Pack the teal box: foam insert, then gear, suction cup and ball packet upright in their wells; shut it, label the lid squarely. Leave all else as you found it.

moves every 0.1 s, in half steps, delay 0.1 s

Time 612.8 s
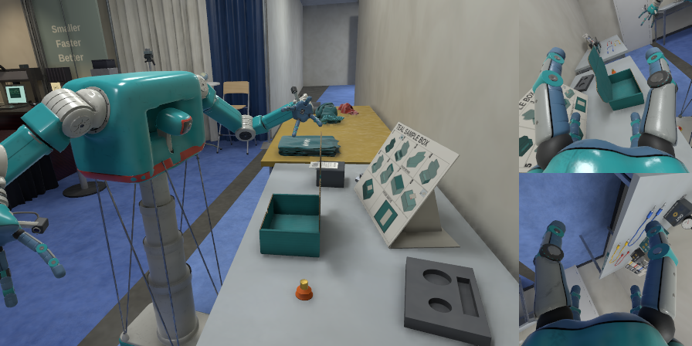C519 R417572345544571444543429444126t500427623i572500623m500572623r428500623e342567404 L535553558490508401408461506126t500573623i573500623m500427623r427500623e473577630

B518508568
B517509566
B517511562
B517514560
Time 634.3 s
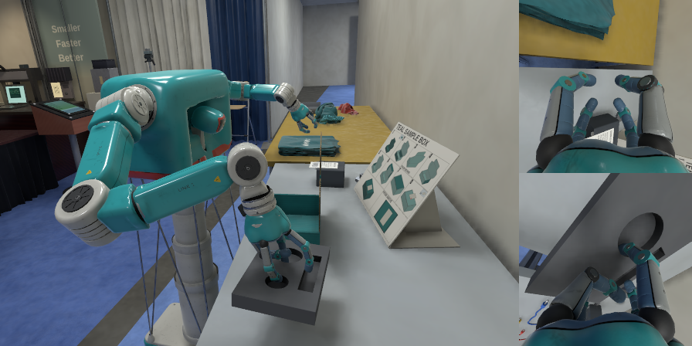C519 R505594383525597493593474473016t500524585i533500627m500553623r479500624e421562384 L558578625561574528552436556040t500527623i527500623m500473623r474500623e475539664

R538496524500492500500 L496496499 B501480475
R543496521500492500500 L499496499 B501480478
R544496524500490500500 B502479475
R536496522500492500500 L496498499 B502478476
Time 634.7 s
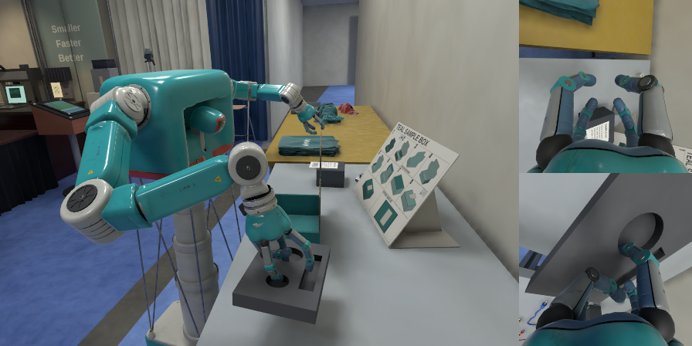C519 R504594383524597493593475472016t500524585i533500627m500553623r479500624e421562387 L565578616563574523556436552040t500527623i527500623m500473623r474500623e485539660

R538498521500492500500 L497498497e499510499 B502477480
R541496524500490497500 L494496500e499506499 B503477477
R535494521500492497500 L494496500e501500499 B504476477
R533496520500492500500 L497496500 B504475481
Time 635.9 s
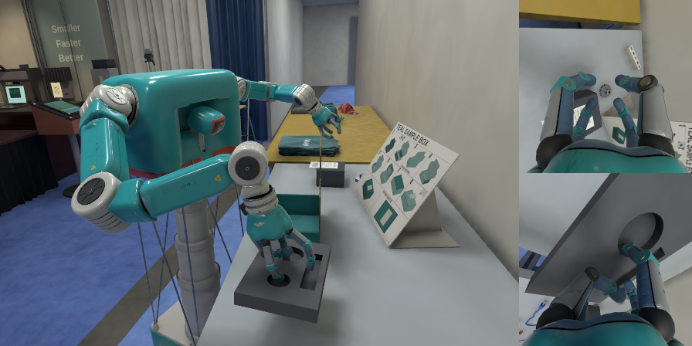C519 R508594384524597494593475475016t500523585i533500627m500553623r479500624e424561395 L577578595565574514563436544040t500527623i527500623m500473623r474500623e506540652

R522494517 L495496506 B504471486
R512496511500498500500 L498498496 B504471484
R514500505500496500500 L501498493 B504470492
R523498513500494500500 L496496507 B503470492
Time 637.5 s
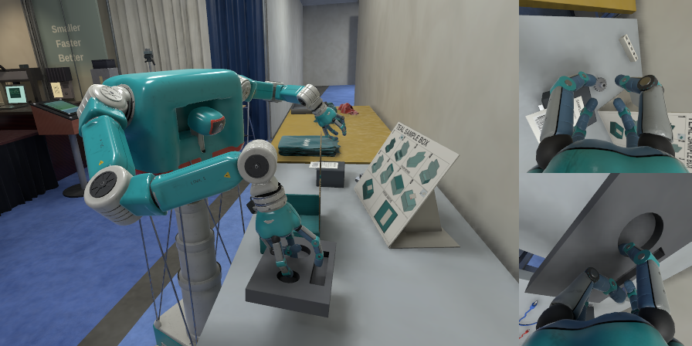C519 R509594386525597493594474476016t500524585i533500627m500553623r479500624e426560399 L580578587566575511566436541040t500527623i527500623m500473623r474500623e513540647

R467496516501498499500 B500500500
R439498534503496497500
R443496559503496497500
R483496593503494497500 L495498509500498500500
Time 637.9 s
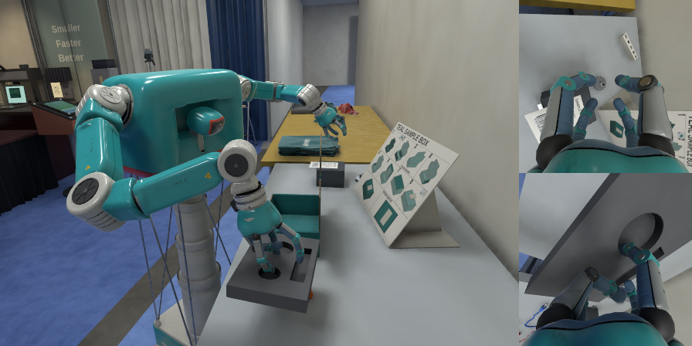C519 R499594396527596495594473478016t500524585i533500627m500553623r479500624e416564399 L580577587566574511566436540040t500527623i527500623m500473623r473500623e514540647

R506498606501494499500 L499502510
R505496605503496500500 L497498506
R500496600 L496494499
R507498599503500497500 L500496494500502500500
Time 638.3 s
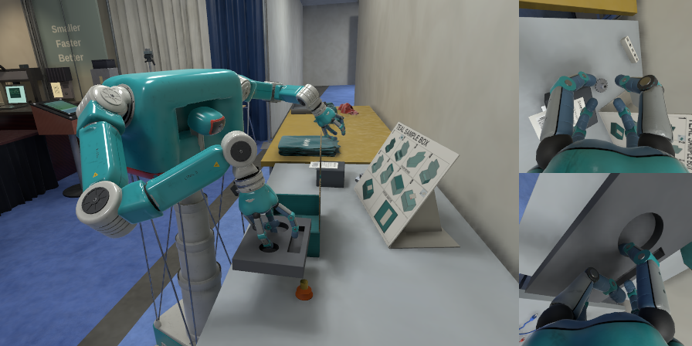C519 R500594416528596497594472480016t500524585i533500627m500553623r479500624e421570403 L579578588566575511565436541040t500527623i527500623m500473623r473500623e513540648

R517498597503498497500e535508521 L504500496
R520496600e543494518
R521496598501498499500e549498526 L499496499
R524496598e554496527
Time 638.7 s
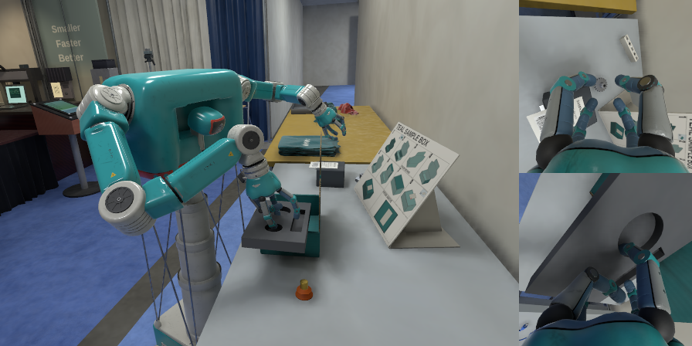C519 R506594440529596499594471481016t500523585i533500627m500553623r479500624e430571408 L580578588566575511566436541040t500527623i527500623m500473623r473500623e513540647

R527496598501498499500e558488529 L500496500
R531496596501498499500e560492538
R532496595503498500500
R534500591503498500500
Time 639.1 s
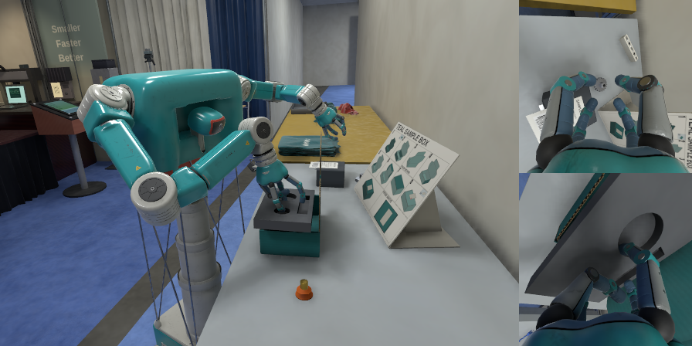C519 R513594461529596501594471482016t500524585i533500627m500553623r479500624e443569417 L580578587566575511566436541040t500527623i527500623m500473623r473500623e514540647

R530510574501498499500
R521520551
R511516526
hold
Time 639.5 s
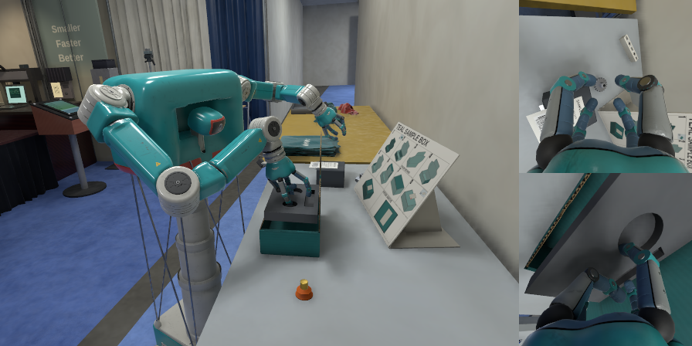C519 R517598471530595501594471482016t500523585i533500627m500553623r479500624e449570425 L580578587566575511566437541040t500527623i527500623m500473623r473500623e514540647

hold
hold
hold
R494502497500500497500
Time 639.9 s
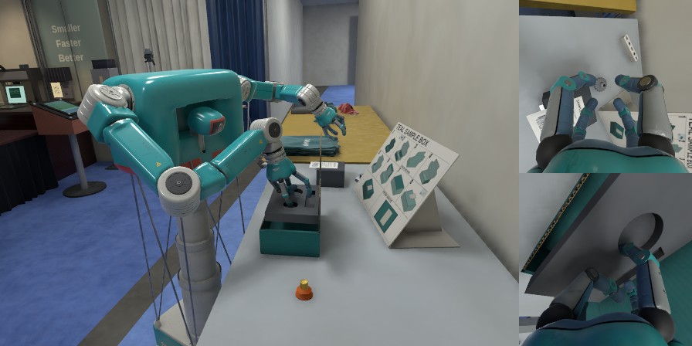C519 R517598471530595501594471482016t500524585i533500627m500553623r479500624e449571425 L580578587566575511566437541040t500527623i527500623m500473623r473500623e514540647

R491506498500500494500
R493510499
R497512500
R499522499
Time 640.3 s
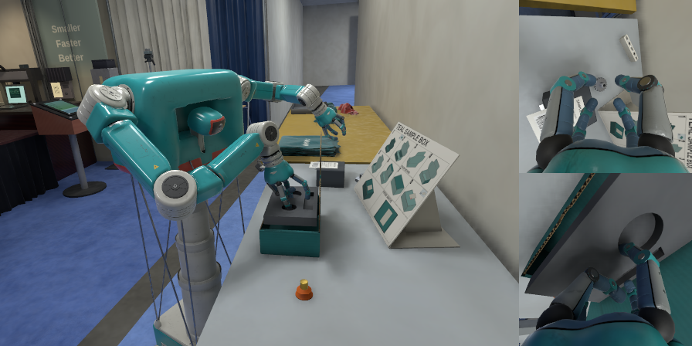C519 R516601470532595501593468482016t500524585i533500627m500553623r479500624e447573424 L580578587566575511566437541040t500527623i527500623m500473623r473500623e514540647

R500530500
R499540501
R499546501
R497546500
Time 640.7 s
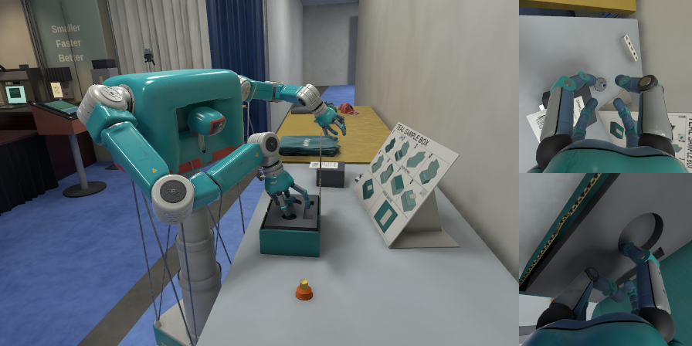C519 R516612470532595501593469482016t500524585i533500627m500553623r479500624e444576425 L580578587566575511566437541040t500527623i527500623m500473623r473500623e514540647

R499542501
R500534500
R500526500
R497518500
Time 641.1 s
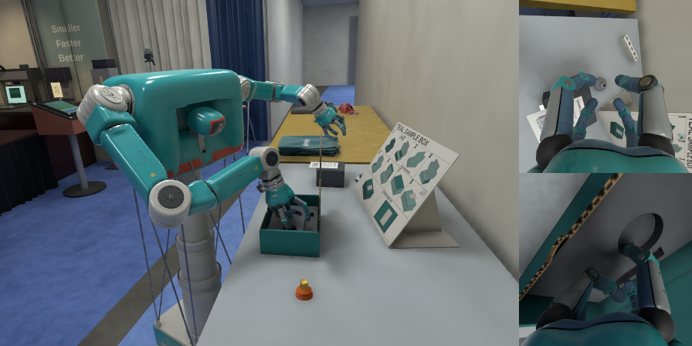C519 R516619470532595501593469482016t500524585i533500627m500553623r479500624e442579426 L580578587566575511566437541040t500527623i527500623m500473623r473500623e514540647

R499512501
hold
R499500501
hold
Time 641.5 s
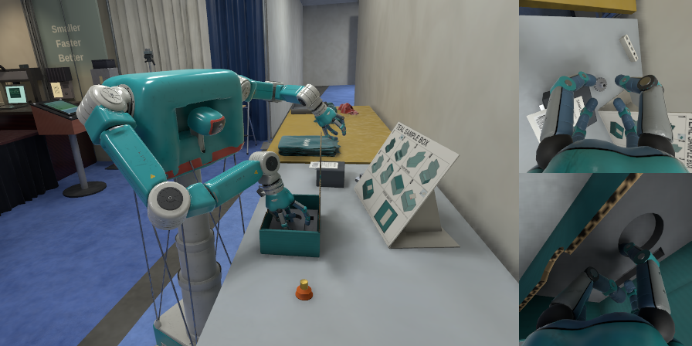C519 R516621470532595501593468482016t500524585i533500627m500553623r479500624e441580427 L580578587566575511566437541040t500527623i527500623m500473623r473500623e514540647

hold
Ri507500500r491500500
Ri511500500
Ri513500499r493500498
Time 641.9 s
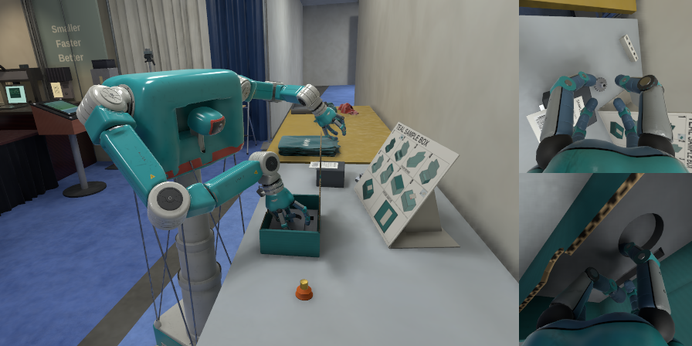C519 R516621470532595501593468482016t500524585i536500627m500553623r475500623e441580427 L580578587566575511566437541040t500527623i527500623m500473623r473500623e514540647

Rr491500499
Ri500500499r489500500
R500496500i496500498r487500501
Rr489500501
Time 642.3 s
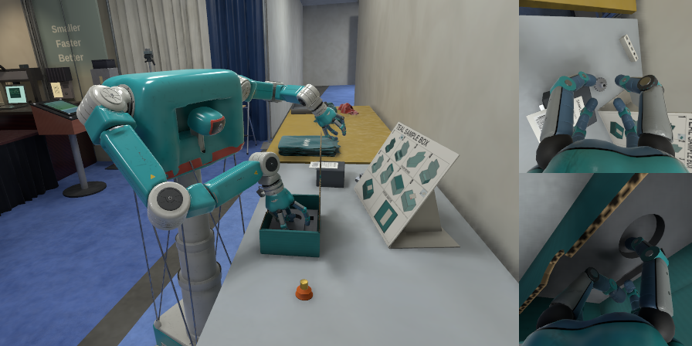C519 R516621470532595501593468482016t500523585i542500626m500553623r465500623e441580427 L580578587566575511566437541040t500527623i527500623m500473623r473500623e514540647

Rr487500501
Ri499500499r488500501
Rr490500501
Rr495500501
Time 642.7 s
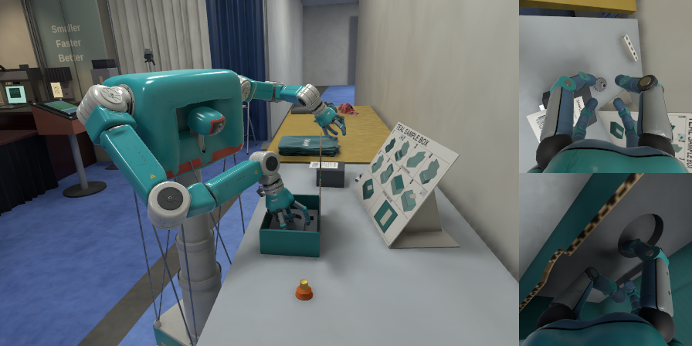C519 R516621470532595501593468482016t500524585i539500624m500553623r454500624e441580427 L580578588566575511566437541040t500527623i527500623m500473623r473500623e514540647

Rr502500501
R499492499t500491513i491500499m500479501r518500499 L501492499501502501500
R497460500t500466532i500500499m500485500r511500499 L510466495503514511500
R497422500t500440536i502500499m500490500r505500499 L518442489505528524500
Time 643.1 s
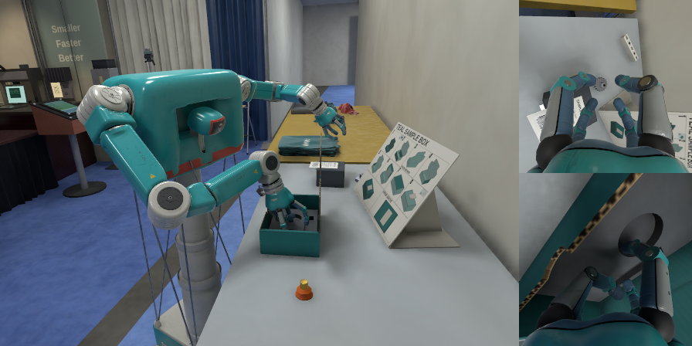C519 R515615470532595501593469482021t500505607i536500624m500540623r465500623e442579426 L582574587562578508572440534040t500527623i527500623m500473623r473500623e514537647

R494402500t500448524r496500500 L523454483507534528500
R488402492500498500500t500470508e520462478 L530484479507536528500
R474428457497490503500t500487501 L534518477507538531500
R464456421496484507500t500495500 L536542476508536529500e545470465
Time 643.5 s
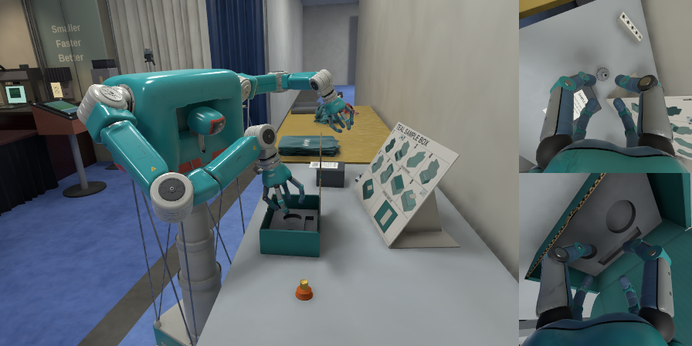C519 R512599466532595501594469486063t500464623i540500623m500540623r461500623e444572420 L587572582546589499588455511040t500527623i527500623m500473623r473500623e522526643

R465470402496480507500e453476433 L534558477507534528500e547514464
R467474400495478506500 L533570479505534527500
R472478401495478506500 L530580479505534527500
R474486398496480507500 L525586479507532525500
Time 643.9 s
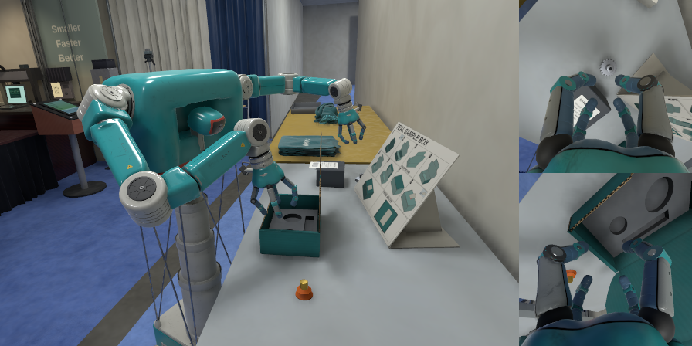C519 R505593442526596503596474504066t500461623i540500623m500540623r461500623e433566406 L595591577523597495596477482040t500527623i527500623m500473623r473500623e532535634

R481488393495478509500 L523582481507534525500
R487490393493476507500 L518576486507532525500
R494494394493474507500 L510546492503520514500
R502502394492470509500 L501512499502508504500
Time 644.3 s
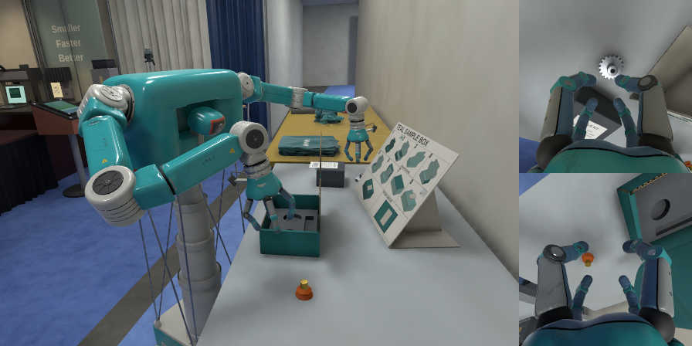C519 R503593418520598503595480524066t500461623i540500623m500540623r461500623e425558397 L598605574508600497593492464040t500527623i527500623m500473623r473500623e539547623

R518514400491464510500
R536528416491460513500
R558542458491458513500
R566548496489460512500 L500496500
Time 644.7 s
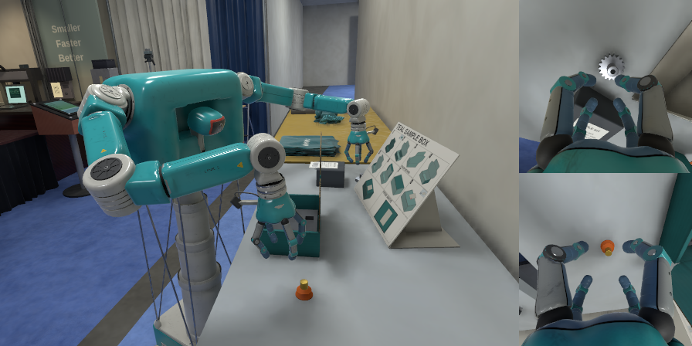C519 R512600403510599501585491552066t500460623i540500623m500540623r461500623e432553398 L598604574508600497593492464040t500527623i527500623m500473623r473500623e539547623

R546530509492474506500
R516508506
hold
hold
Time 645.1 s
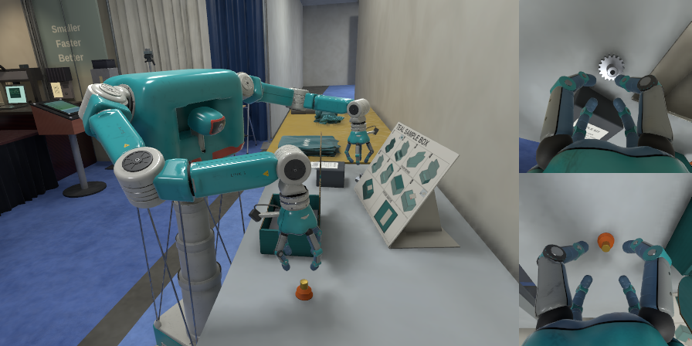C519 R516603404509600499581494558066t500460623i540500623m500540623r461500623e439553402 L598604574508600497593492464040t500527623i527500623m500473623r473500623e539547623

hold
hold
hold
L497496503
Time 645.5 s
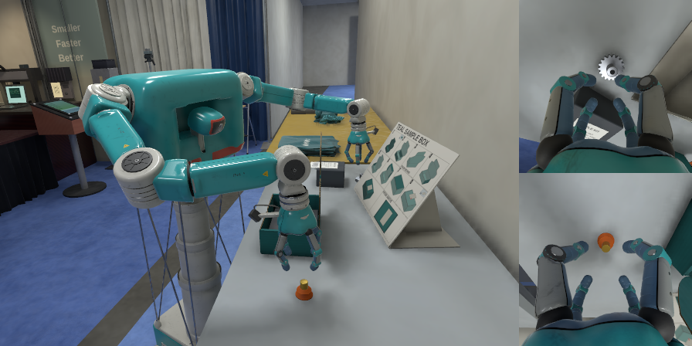C519 R516603404509600499581494558066t500460623i540500623m500540623r461500623e439553402 L598604574508600497593492464040t500527623i527500623m500473623r473500623e539547623

hold
hold
hold
L511526491
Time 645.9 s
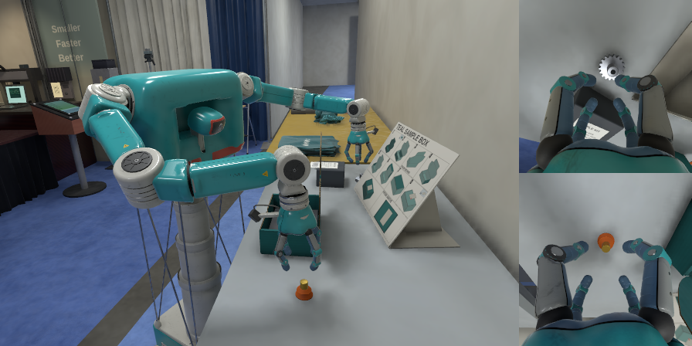C519 R516603404509600499581494558066t500460623i540500623m500540623r461500623e439553402 L598604574508600497593492464040t500527623i527500623m500473623r473500623e539547623

L522552482
L518552486
L508538494
L501532499
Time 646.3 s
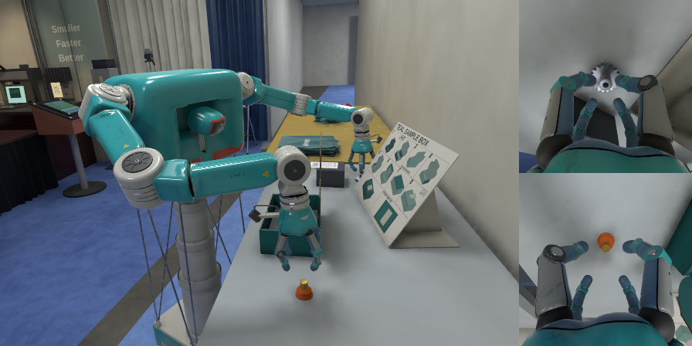C519 R516603404509600499581494558066t500460623i540500623m500540623r461500623e439553402 L602615571507600497593492464040t500527623i527500623m500473623r473500623e540553617

L503528500
L500516500
hold
L499496501
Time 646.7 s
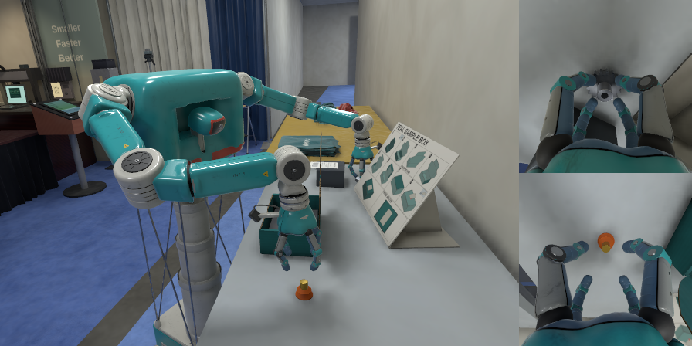C519 R516603404509600499581494558066t500460623i540500623m500540623r461500623e439553402 L602620571508600497593492464040t500527623i527500623m500473623r473500623e540555616

hold
R499496501 Lt500497500i496500500m500504500r504500500
Lt500496500i495500500m500505500r505500500
Li495500500m500505500r505500500
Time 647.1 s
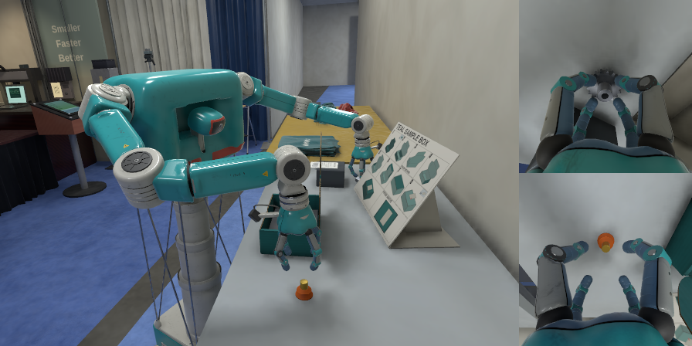C519 R516603404509600499581494558066t500460623i540500623m500540623r461500623e439553402 L602620571508600497593492464035t500525623i524500623m500476623r476500623e540555616

Lt500496501i495500500m500505500r505500500
Lt500496501i495500500m500505500r505500500
Lt500496500i495500500m500505500r505500500
Lt500494500i495500500m500505500r505500500
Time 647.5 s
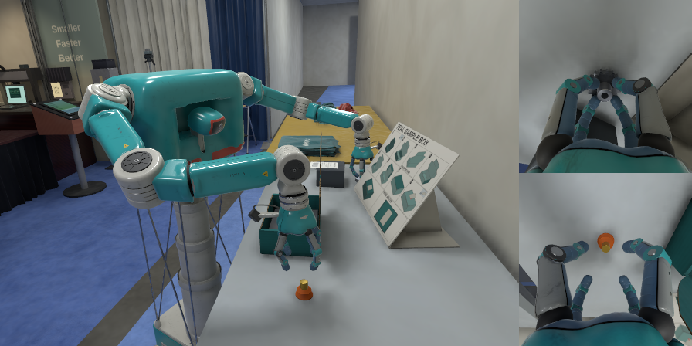C519 R516603404509600499581494558066t500460623i540500623m500540623r461500623e439553402 L602620571508600497593492464025t500520623i519500623m500481623r481500623e540555616

Lt500494500i495500500m500505500r505500500
Lt500495500r506500500
Lt500494500i500500499m500500499r504500500
Lt500495497i491500496m500509496r508500496
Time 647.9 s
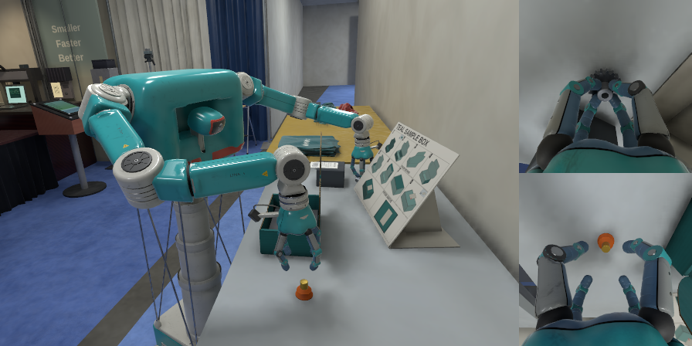C519 R516603404509600499581494558066t500460623i540500623m500540623r461500623e439553402 L602619571508600497593492464019t500515624i517500624m500483624r485500624e540555616

Lt500491495i484500492m500516492r514500492
Lt500491494i483500492m500517492r515500492
Lr514500492
Li485500492
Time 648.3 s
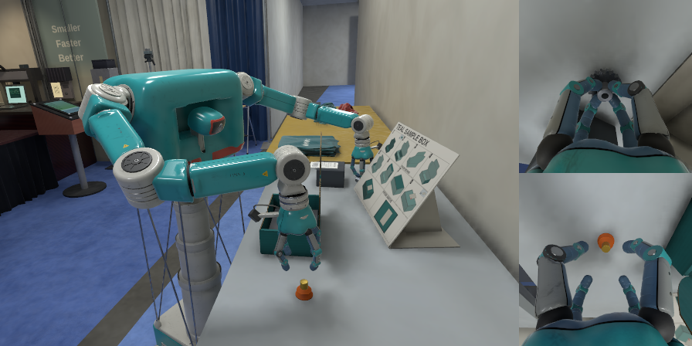C519 R516603404509600499581494558066t500460623i540500623m500540623r461500623e439553402 L602620571508600497593492464017t500514623i516500623m500484623r486500623e540555616

hold
hold
hold
hold
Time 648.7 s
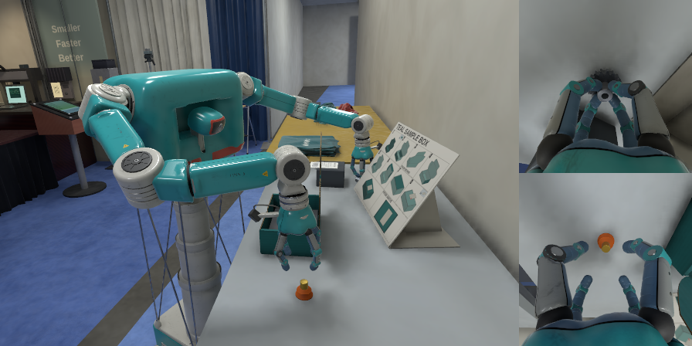C519 R516603404509600499581494558066t500460623i540500623m500540623r461500623e439553402 L602620571508600497593492464017t500514623i516500623m500484623r486500623e540555616

hold
L497494500
hold
hold
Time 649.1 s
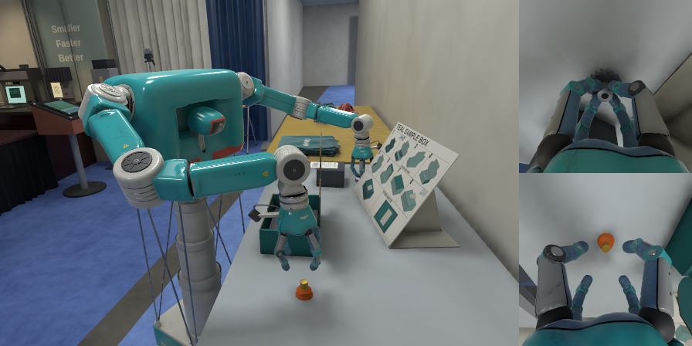C519 R516603404509600499581494558066t500460623i540500623m500540623r461500623e439553402 L602620571508600497593492464017t500514623i516500623m500484623r486500623e540555616

hold
L499476501
L499454501
L493430499499498499500
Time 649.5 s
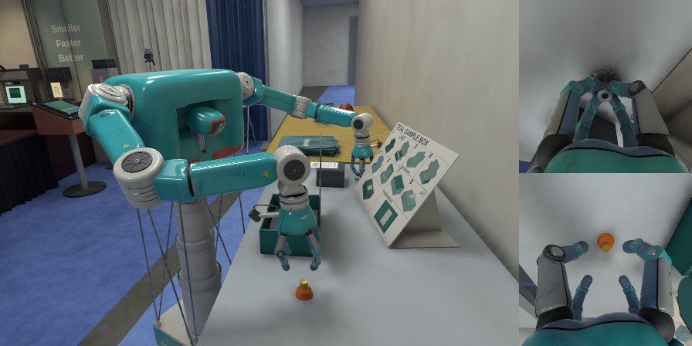C519 R516603404509600499581494558066t500460623i540500623m500540623r461500623e439553402 L602614571508600497593492464016t500514623i516500623m500484623r486500623e540553617

L481414497497496500500t500490494i483499491m501517491r516499491
L464408494496496504500t500488494i482499490m501519490r518499490
L447408490495496506500t500487493i480499489m501521488r519499488
L435414482495494509500
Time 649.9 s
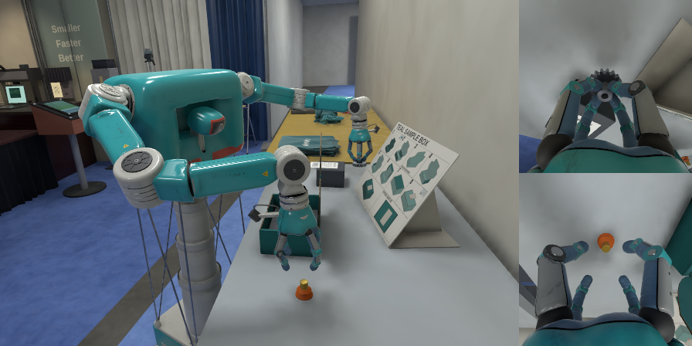C519 R516603404509600499581494558066t500460623i540500623m500540623r461500623e439553402 L595597569506600494594492467016t500514623i515500623m500485623r486500623e539544624

L431422475495494509500i480499489r519499489
L426430468496494507500r519499489
L422438461496494507500
L419448453496494507500
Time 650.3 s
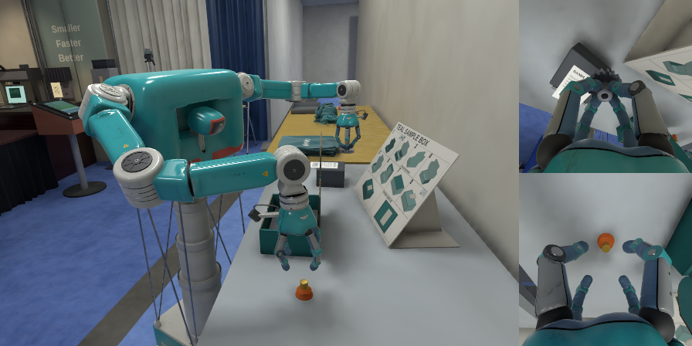C519 R516603404509600499581494558066t500460623i540500623m500540623r461500623e439553402 L579582562501600491596497471016t500514623i515500623m500485623r486500623e538537627

L418458447497496506500
L421468441497496506500
L419476437500496506500
L421484433500496506500
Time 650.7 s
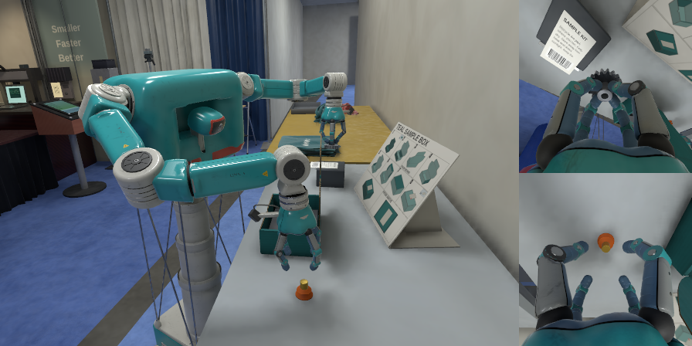C519 R516603404509600499581494558066t500460623i540500623m500540623r461500623e439553402 L558576548497599490597500475016t500514623i515500623m500485623r486500623e541539623

L423492430e532512445
L427498428500498503500e534514436
L429502427501498501500e535512426
L430510422503498500500e534514415
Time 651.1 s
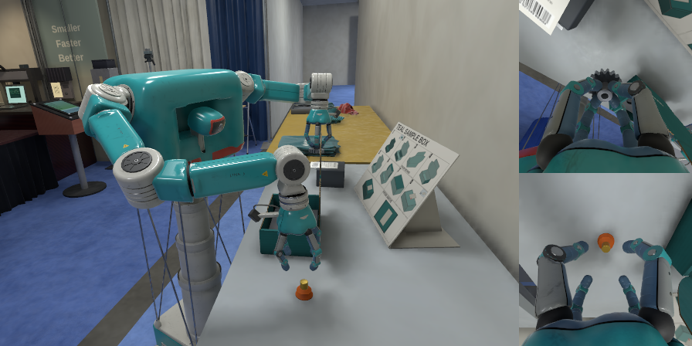C519 R516603404509600499581494558066t500460623i540500623m500540623r461500623e439553402 L544577533495599490597502476016t500514623i515500623m500485623r486500623e548542609

L434514421501498499500e531508409
L438518419501498499500e527508403
L441520419503498497500e518516394
L445524417504496496500e512508389
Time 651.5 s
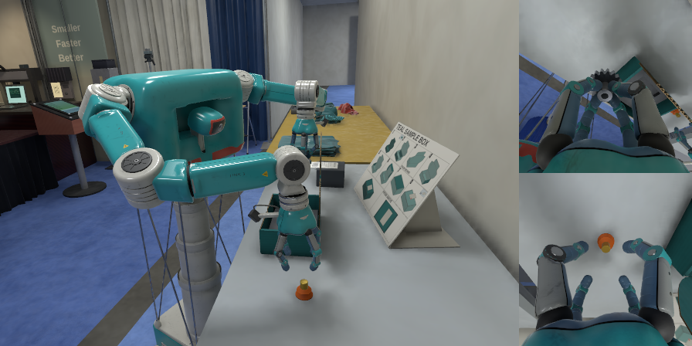C519 R516603404509600499581494558066t500460623i540500623m500540623r461500623e439553402 L529582513497600493598501478016t500514623i515500623m500485623r486500623e554545587

L451528414504496496500i480499488m501520488r519499489e504506389
L458530413504498493500i480499488m501520488r519499489
L465532411504498490500i480499488m501520488r519499489
L476534408504498487500i480499489m501520489r519499489
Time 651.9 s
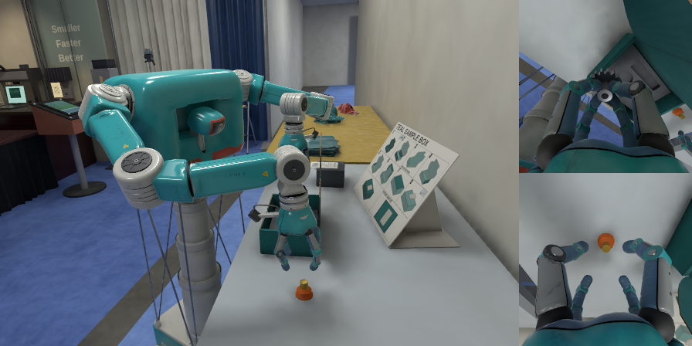C519 R516603404509600499581494558066t500460623i540500623m500540623r461500623e439553402 L521589496502600496598497480016t500514623i515500623m500485623r486500623e553548562

L485536413504498487500i480499489m501520489r519499489
L492546447502498491500i480499489m501520489r519499489
L498558482i480499489m501520488r519499489
L500564503499500499500i480499489m501520488r519499489
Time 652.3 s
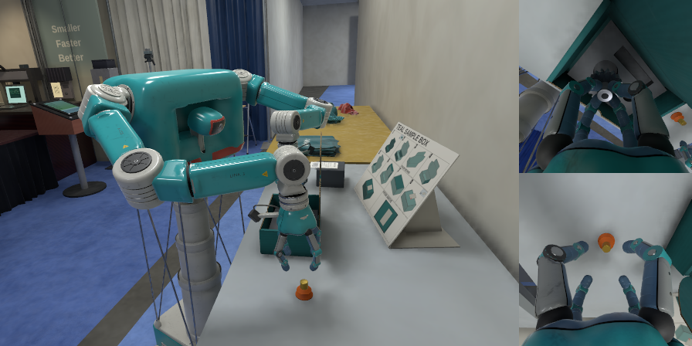C519 R516603404509600499581494558066t500460623i540500623m500540623r461500623e439553402 L520600483508600499598492481016t500514623i515500623m500485623r486500623e547552549

L499558504i480499489m501520488r519499489
L499534501i480499489m501520489r519499489
Li480499489m502520489r519499489
Li480499489m502520489r519499489
